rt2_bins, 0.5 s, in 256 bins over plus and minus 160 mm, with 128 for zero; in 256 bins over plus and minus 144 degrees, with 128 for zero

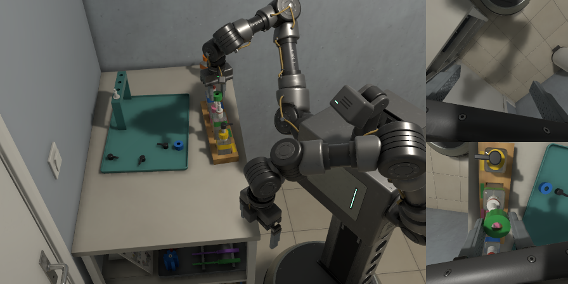R 180 -556 235, 1 -1 -100, 98 -17 1, 37. L 457 24 291, 0 0 -100, 0 100 0, 110. Base. Camera 914 521 1289, -39 -59 -71, -82 58 -4

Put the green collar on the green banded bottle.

0 123 130 119 128 128 128 177 128 128 128 128 128 128 0 128 128 128
